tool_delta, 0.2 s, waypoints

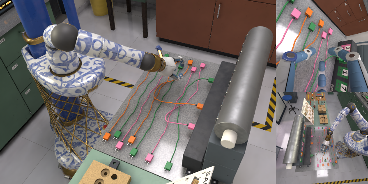R 138 864 945, 59 65 48, 79 -34 -51, 35, tips 0 -25 147, 22 13 147, -22 13 146. Base. Camera 1754, -4 73 68, 100 6 0

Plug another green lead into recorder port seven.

R523480514515514481501t500500500i500499500m500500500 B500500500
